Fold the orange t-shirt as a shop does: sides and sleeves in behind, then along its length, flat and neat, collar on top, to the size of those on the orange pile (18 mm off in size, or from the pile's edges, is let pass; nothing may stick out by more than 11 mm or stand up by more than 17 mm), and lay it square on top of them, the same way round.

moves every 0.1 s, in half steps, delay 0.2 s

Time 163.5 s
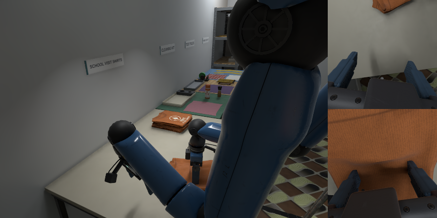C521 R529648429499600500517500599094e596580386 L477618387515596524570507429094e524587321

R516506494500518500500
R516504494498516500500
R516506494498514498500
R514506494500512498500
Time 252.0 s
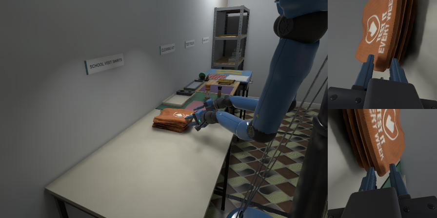C521 R546630563415544530460410519036e645587485 L530630530438541566540590481039e587586416

R516498494500500500504 L512496488500500502504
R514498494 L510498490
R510498496 L506498492500500500500
hold
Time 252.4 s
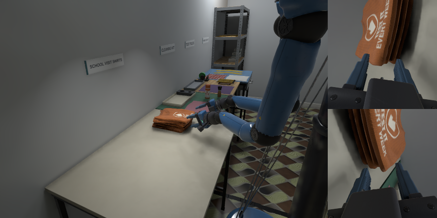C521 R551629562415544530460410519050e647586481 L533629526437541566539590481050e588587411

hold
R500500500
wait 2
L502496500
L502494500498500498505
L500488500498498496500
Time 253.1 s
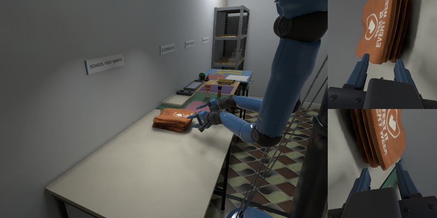C521 R552629562415544530460410519050e648586481 L534629526438541566539590481050e589587411

L498482500498498496510
L498478500496500496500
L498472502494500494513
L498466502494498492500
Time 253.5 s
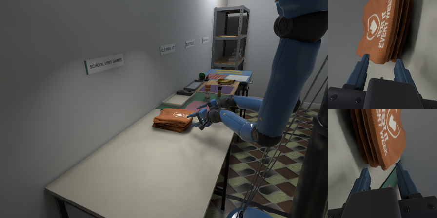C521 R552629562415544530460410519050e648586481 L534626526438544565542589480060e589587411

L496462502494496492507
L496460502492496490500
L496458502492498490507
L494454504490498490500
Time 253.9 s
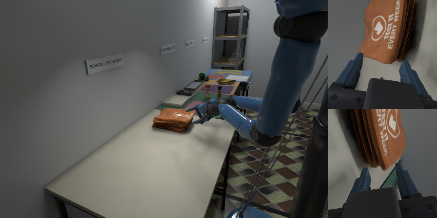C521 R552629561415544531460410519050e648586481 L533618526440551562547585476073e588587413

L492450506490498488505
L492448508488498488500
L490448510488496488504
L486448512486496488500
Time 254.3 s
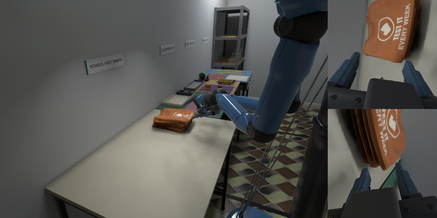C521 R552629562415544531460410519050e648586481 L532609527443559558554579472085e586586417

L484446514484496488503
L482446516484496488500
L480446518484498488500
L480446518482498488500
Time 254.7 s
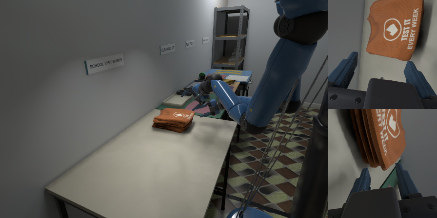C521 R552629562415544531460410519050e648586481 L529598529448570550562571465092e582582428

L480446520482498488500
L478448520480498488500
L478448520478498488500
L478450520478498488500
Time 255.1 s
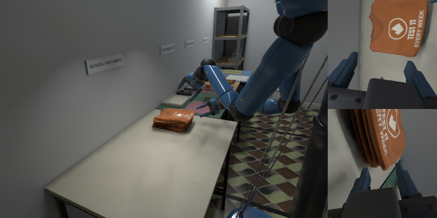C521 R552629562415544531460410519050e648586481 L524584534455581538569558457092e574571447

L478452520478498488500
L478454518478500488500
L478456518478500490500
L480458518480500490500
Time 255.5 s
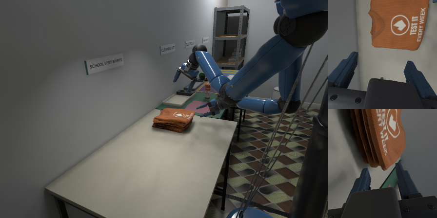C521 R552629562415544531460410519050e648586481 L520575538462589524574545450092e568561458

L482460516480500490500
L484464514480502492500
L484468512482502494500
L486472512484502494500
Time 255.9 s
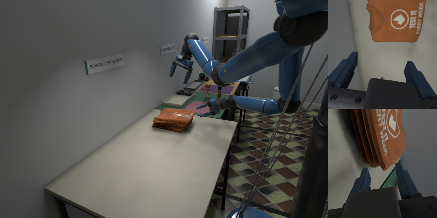C521 R551629562415544531460410519050e648586481 L515566542469595509577530444092e561544469

L488474510486502494500
L490478508490500496500
L492482506492500496500
L496488504494502498500
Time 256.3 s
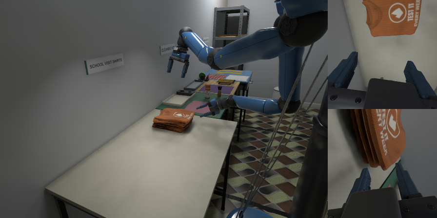C521 R552629562415544531460410519050e648586481 L512560544474597497577519439092e558527476

L498492502496502498500
hold
hold
hold
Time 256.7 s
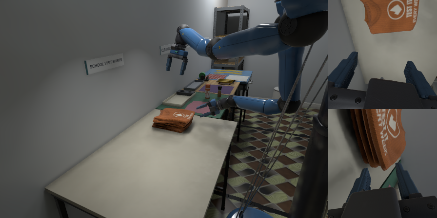C521 R551629562415544531460410519050e648586481 L511557545476597492577514438092e556518478

R502498500500502500503
R502498498498504500506
R502498496496504498500
R504498496496506496509
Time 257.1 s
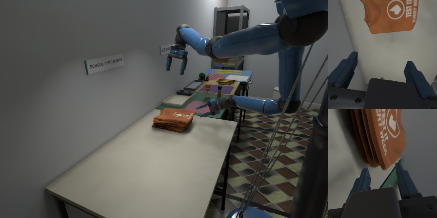C521 R552629562416544531461410519050e648586481 L511557545477597492577514438092e556518478

R504498494494508496500
R506496492492510496503
R506496492490514496500
R506496494488516496503
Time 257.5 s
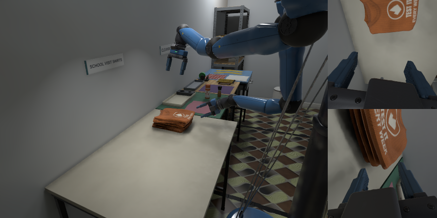C521 R552629561418547533460412524059e649586480 L511557545477597492577514438092e556518478

R506496492486516496500
R506496488486516494504
R506496488484518494500
R506496490484520494503
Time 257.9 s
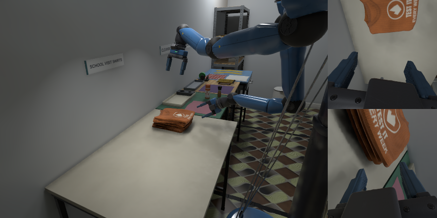C521 R554628559424552538460416537065e652585479 L511557545477597492577514438092e556518478

R506498490484522492500
R506498488482524492503
R504498488480524492500
R504498488480524492503
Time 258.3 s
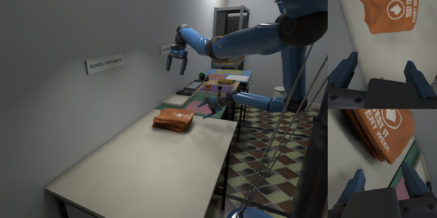C521 R555627556434562542463424554075e655585480 L511557545477597492577514438092e556518478

R502500488480526492500
R502502488480526492503
R500502488478526492500
R498502486478526490503
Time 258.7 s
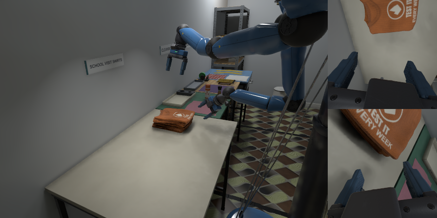C521 R556627554445571544469434569078e654586483 L511557545477597492577514438092e556518478

R498504486478526490500
R496506488478528490503
R494506490480528490500
R494506488480526492504
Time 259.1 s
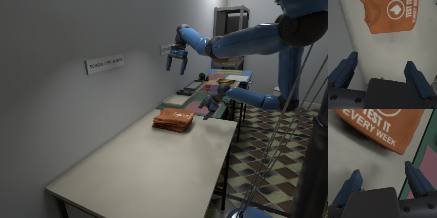C521 R556628551459581541481448583084e649587488 L511557545477597492577514438092e556518478

R494508488478526492500
R492510488478524490503
R490508490480524492500
R490510490480524492500
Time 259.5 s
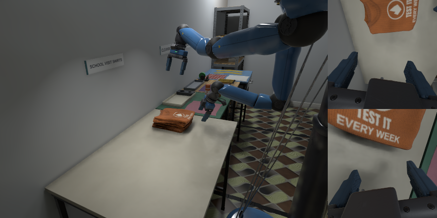C521 R554630549474591533498465594094e639588494 L511557545477597492577514438092e556518478

R488510490480524492500
R488510492482522492500
R488510492484522492500
R488510492484520492500
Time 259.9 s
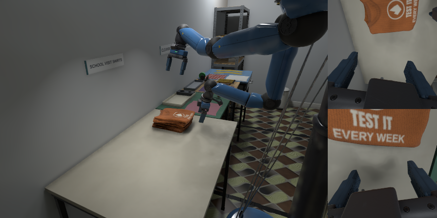C521 R552632547484596524512478597094e632588497 L511557545477597492577514438092e556518478

R488510492484520494500
R490510494484518494500
R490510494486516494500
R490510496488516496500
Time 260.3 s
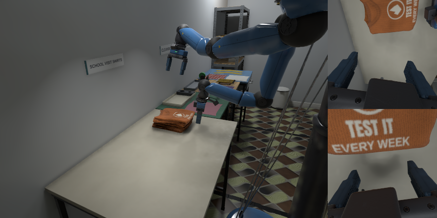C521 R549635545494599513528490595094e623587502 L511557545477597492577514438092e556518478

R490508496490514496500
R490506496492510496500
R492506496492508498500
R496506496494508498500
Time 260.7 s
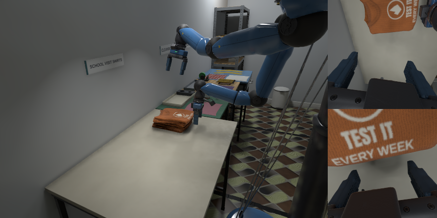C521 R547637544498600504539497592094e618586505 L511557545477597492577514438092e556518478

R496502498496506498500 L500498500
hold
R500500500
hold
